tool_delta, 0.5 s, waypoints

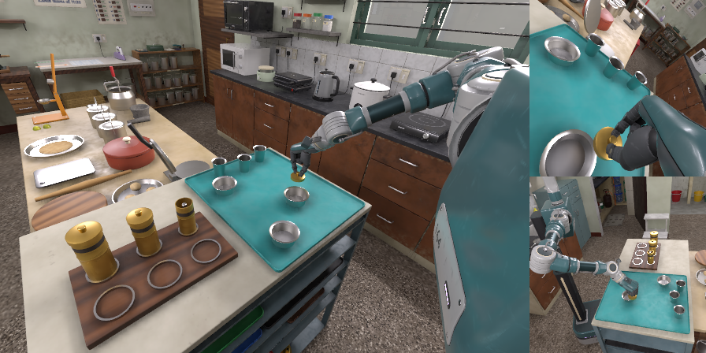R 137 462 728, -1 100 0, -64 0 77, 4, tips 15 31 124, 16 56 126, 6 44 67, -10 40 59, -21 39 54. Base. Camera 559, 3 56 83, 100 -5 0

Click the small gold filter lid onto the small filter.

R622514474500500500496t501509498i502490497m500501496r500502498l500502498 B500500500
